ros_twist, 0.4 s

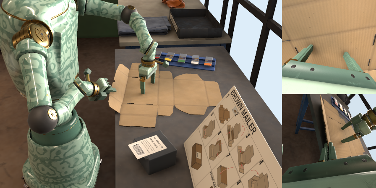R 338 -66 41, 54 69 -47, 66 0 75, 3. L 498 29 15, 0 0 -100, -38 -92 0, 100. Base. Camera 555 -1218 794, -6 83 -55, 100 7 0

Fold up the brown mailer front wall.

right_twist: {linear: {x: 0.049, y: -0.002, z: 0.031}, angular: {x: 0.00, y: 1.12, z: 0.00}}
right_gripper: {position: 0.000}
left_twist: {linear: {x: 0.000, y: 0.000, z: 0.000}, angular: {x: 0.00, y: 0.00, z: 0.00}}
left_gripper: {position: 0.100}
cmd_vel: {linear: {x: 0.000, y: 0.000}, angular: {z: 0.000}}
